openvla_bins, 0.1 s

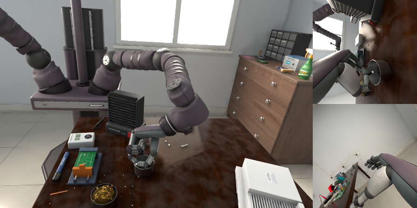R -666 36 550, 85 38 -36, -47 26 -84, 114, tips 15 -24 137, 21 109 141, 4 109 141, -13 110 136, -28 111 118. L -65 192 623, -40 91 -12, 82 29 -49, 0, tips 18 -31 122, 17 -48 123, 7 -37 67, -9 -35 59, -23 -35 54. Camera 486, 6 -90 -42

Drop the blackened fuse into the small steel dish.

128 128 128 128 128 128 255 128 128 128 128 128 128 128 128 128 128 128 128 128 128 128 128 124 127 131 129 125 20 127 133 127 128 121 128 128 128 130 128 129 130 128 128 129
